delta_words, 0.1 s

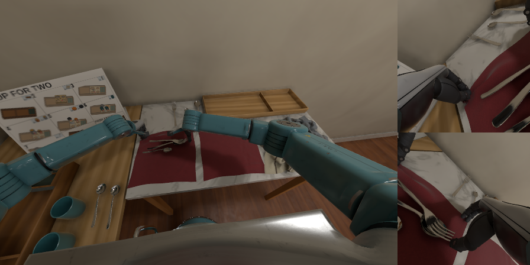R -49 540 403, 1 100 -5, -13 5 99, 57, tips 15 10 124, 21 83 126, 4 83 125. L -278 546 394, 0 100 -2, 13 -2 -99, 0, tips 14 -45 124, 22 -50 125, 5 -48 125. Base. Camera 1401, 0 79 61, 100 0 0

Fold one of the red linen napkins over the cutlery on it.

R down 6 open 1t500499500i500500500m500500500 L down 2 tipaway 0t504475488i498517491m500508496 B500500500
